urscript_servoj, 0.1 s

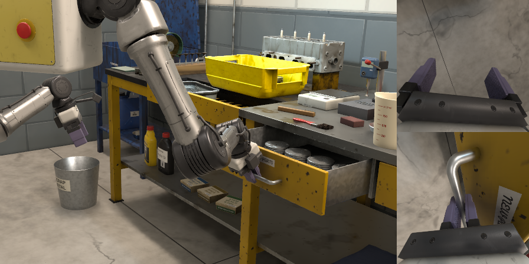R joints -8 29 -1 97 6 -65 136, 423 -466 686, 41 -32 -85, 69 -51 52, 12. L joints -5 5 -19 119 20 -96 144, 361 86 764, 16 -36 -92, -88 -47 4, 94. Torso joints 342. Base. Camera -987 -733 1213, 92 29 -27, 31 -95 2
servoj([-0.1467, 0.5103, -0.0112, 1.6974, 0.1119, -1.1368, 2.3758]) # right
rq_move(223) # right
servoj([-0.0836, 0.0931, -0.3301, 2.0778, 0.3509, -1.6783, 2.5052]) # left
rq_move(0) # left
set_torso([0.342])
set_base([0.000, 0.000, 0.0000])

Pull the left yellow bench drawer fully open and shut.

servoj([-0.2396, 0.4831, -0.0100, 1.7973, 0.0863, -1.1715, 2.4086]) # right
rq_move(255) # right
servoj([-0.0837, 0.0932, -0.3302, 2.0772, 0.3508, -1.6774, 2.5050]) # left
set_base([0.000, 0.000, -0.0001])
